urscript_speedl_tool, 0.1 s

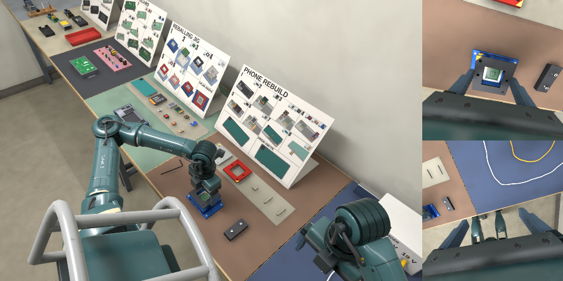R 240 618 213, 0 100 0, 59 0 -81, 110. L -11 835 534, 0 100 0, 64 0 -77, 79. Base. Camera 890, 1 73 68, 100 -1 0

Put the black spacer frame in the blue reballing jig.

speedl(in_tool([0.000, 0.000, 0.000, 0.00, 0.00, 0.00]), a=5) # right
rq_move(0) # right
speedl(in_tool([-0.003, 0.002, 0.013, 0.00, 0.00, 0.00]), a=5) # left
rq_move(95) # left
set_base([0.000, 0.000, 0.00])
